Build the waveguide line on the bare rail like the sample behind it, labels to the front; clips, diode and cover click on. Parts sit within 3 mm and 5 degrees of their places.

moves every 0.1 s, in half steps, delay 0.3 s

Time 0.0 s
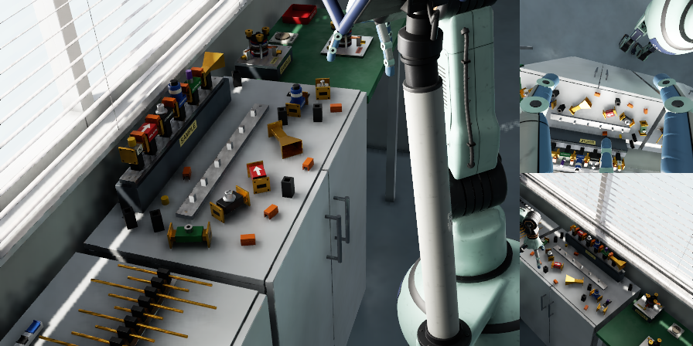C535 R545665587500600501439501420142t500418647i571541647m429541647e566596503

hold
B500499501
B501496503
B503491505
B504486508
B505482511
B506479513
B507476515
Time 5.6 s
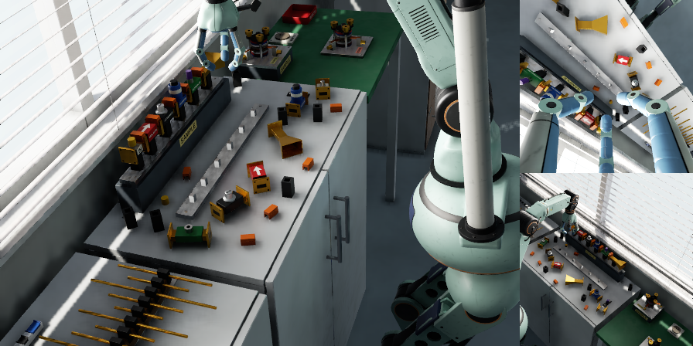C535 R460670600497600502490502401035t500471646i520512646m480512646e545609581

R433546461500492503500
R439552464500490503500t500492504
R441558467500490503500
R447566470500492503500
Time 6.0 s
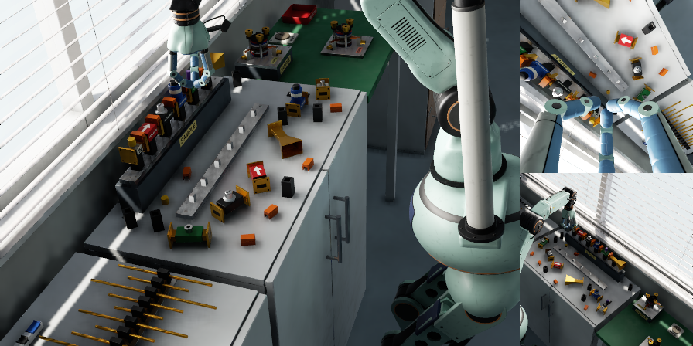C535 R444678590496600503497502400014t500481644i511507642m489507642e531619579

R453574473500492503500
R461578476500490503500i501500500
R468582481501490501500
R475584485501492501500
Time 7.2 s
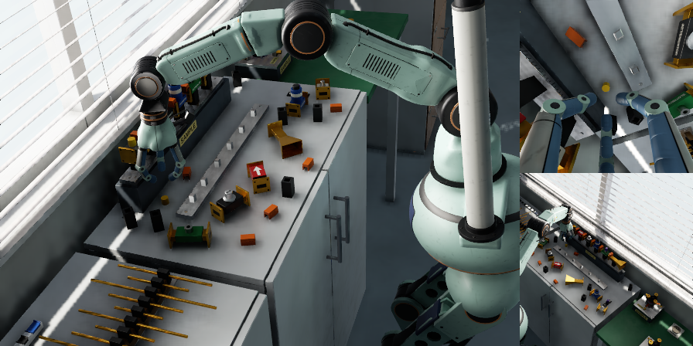C535 R422729578493600503515504401033t500475646i522512647m479512647e510645574

R500510500500498500500
R500500500
hold
R500500500t500505500i495498500m504497500
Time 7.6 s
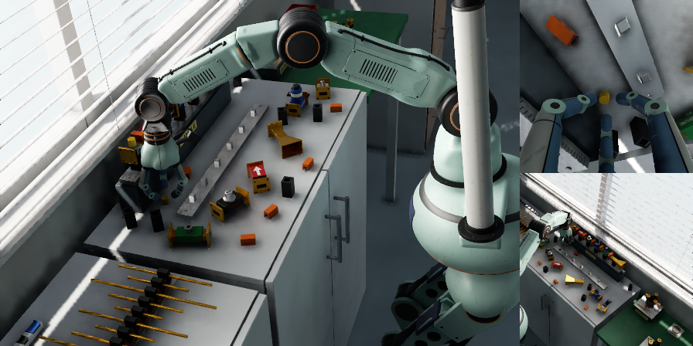C535 R422738578493600503515504401033t500475646i522512647m479512647e508648575

R496512504
R491524505t500505500i495497500m505497500
R493528504t500505500i495497500m505497500
R499524501t500505500i496497500m505497500
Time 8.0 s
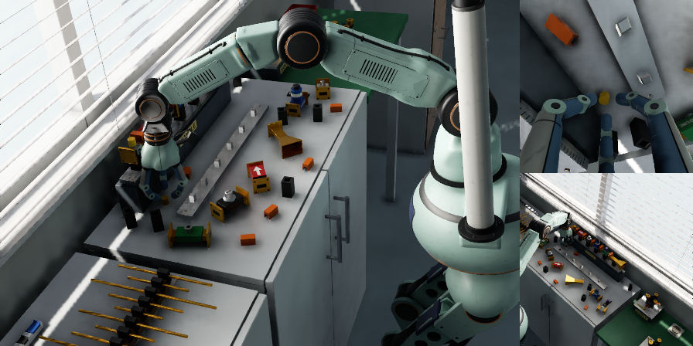C535 R422739578493600503516504401027t500478647i519511647m481511647e508648575

R500512500t500505500i495497500m505497500
R500504500t500505500i495497500m505497500
Rt500501500i499499500m501499500
Rt500503498i495497497m505497497
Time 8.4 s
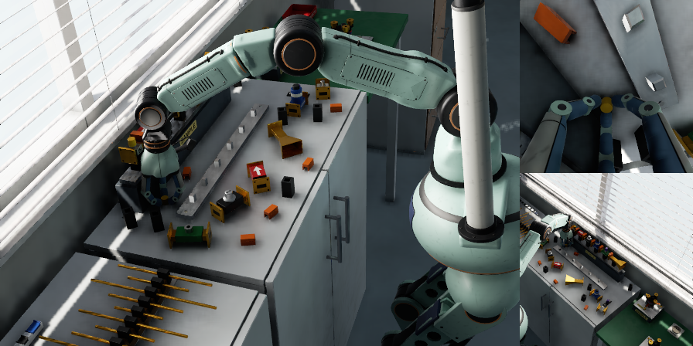C535 R421744579493600503516504401016t500484647i514508647m486508647e506651575

Rt500506496i491495494m510495494
R500498500t500509495i489494493m512494492
R501476501i490494494m511494494
R506454503500502500500
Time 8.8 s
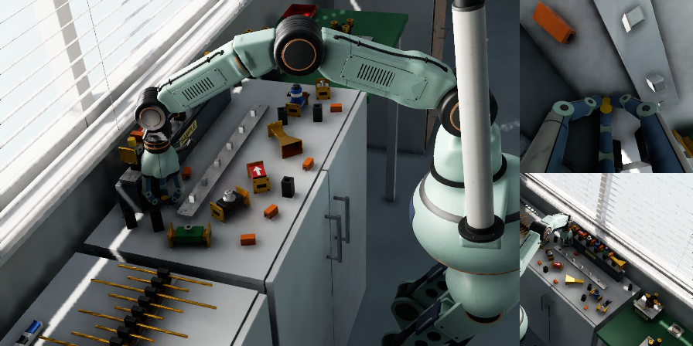C535 R421744579493600503516504401013t500485646i513507646m487507647e506652575

R527442511500510500500
R550442518500520500500
R574454529500530500500
R591470535499538499500
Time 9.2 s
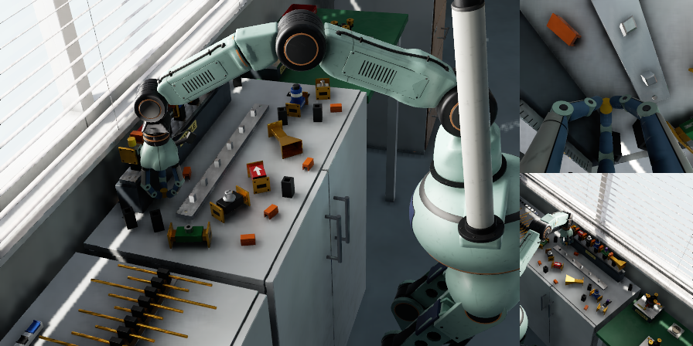C535 R423736580493600503513504401012t500485646i512507646m488506646e510645575

R598480537499542499500
R598488537500544497500
R599492538500544497500
R599496538500544497500
